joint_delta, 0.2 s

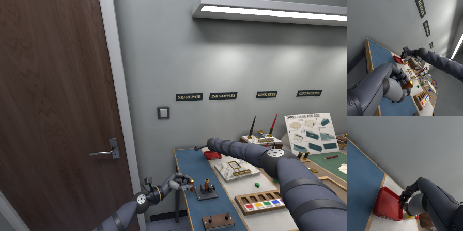R joints 88 32 -119 50 42 -43 65, 781 -420 61, 18 -43 -89, 94 -20 29, 2, tips 16 36 124, 24 53 126, 7 54 126, -10 43 56, -22 41 51. L joints 39 16 -61 84 113 -17 17, 519 -162 106, -29 -96 -5, -96 29 0, 12, tips 15 -32 124, 21 -58 125, 4 -59 125, -13 -57 122, -27 -55 109. Torso joints 722. Base. Camera 142 -17 593, 92 -17 -36, -18 -98 0

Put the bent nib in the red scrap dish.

R482495503489483507517498t501512496i498492497m499492496r500500500l500500500 L500501499501500501501488t501489497i499508497m500503499r500500500l500500500 B500500500
